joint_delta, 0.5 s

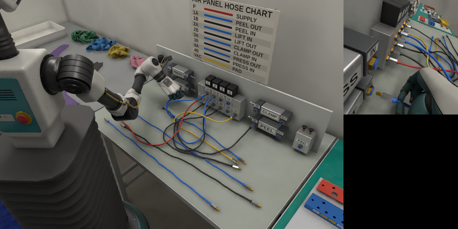R joints 29 11 68 -31 -106 129, 470 -448 33, 22 -23 -95, -71 -71 1, 0, tips 17 34 107, 19 50 108, 7 45 62, -10 43 56, -22 42 51. Torso joints 359. Base. Camera -676 -570 854, 77 11 -63, 8 -99 -7

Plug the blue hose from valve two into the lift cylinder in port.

R512505479503513504500t502512493i503487490m500500500r500499500l501500500 B500500500
